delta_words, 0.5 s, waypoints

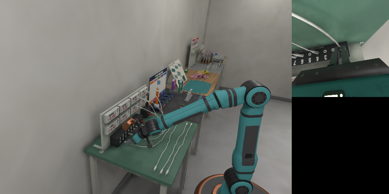R -76 741 1002, -66 70 29, -40 0 -92, 9. Base. Camera 795, 2 39 92, 100 -5 0

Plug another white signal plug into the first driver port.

R left 13 down 14 away 6 cw 2 tipleft 1 close 9 B500500500
